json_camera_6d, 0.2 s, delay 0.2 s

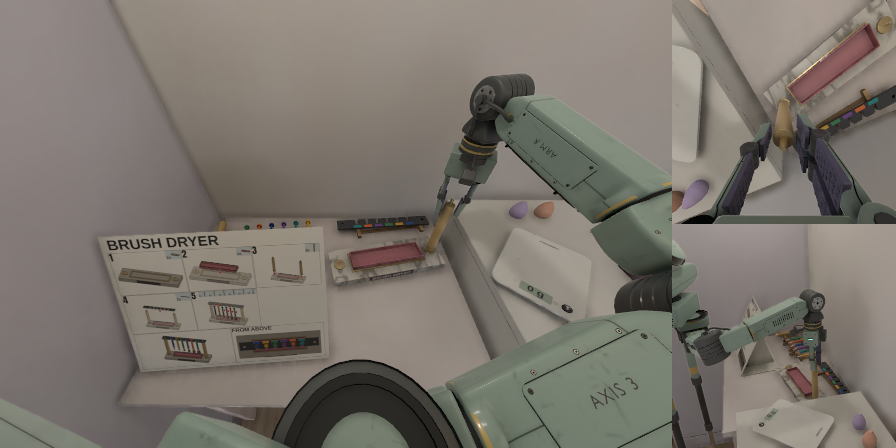R 284 -44 561, 0 71 71, -88 -33 33, 31. Base. Camera 563, 0 -71 -71
{"arm": {"position": [0.284, -0.044, 0.561], "rotation": [-0.466, 0.624, -0.627, -0.885, -0.329, 0.330], "gripper": 0.031}, "base": [0.000, 0.000, 0.000]}

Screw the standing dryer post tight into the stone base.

{"arm": {"position": [0.284, -0.044, 0.560], "rotation": [-0.177, 0.695, -0.697, -0.984, -0.125, 0.125], "gripper": 0.019}, "base": [0.000, 0.000, 0.000]}
